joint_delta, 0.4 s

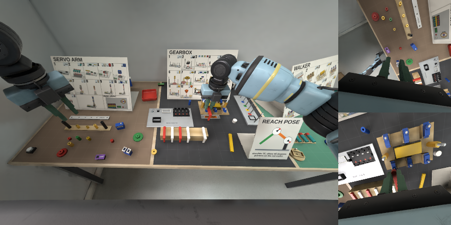R joints 109 33 -83 82 83 -92 -130, 582 -197 898, 0 0 -100, -2 -100 0, 13. L joints 118 66 -73 117 99 -105 -75, 431 327 1025, 0 -1 -100, 80 -60 1, 24. Torso joints 403. Base. Head 0 49. Camera 193 0 1305, 66 0 -76, 0 -100 0

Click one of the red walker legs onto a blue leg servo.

R485503496505486516502493 B500500500
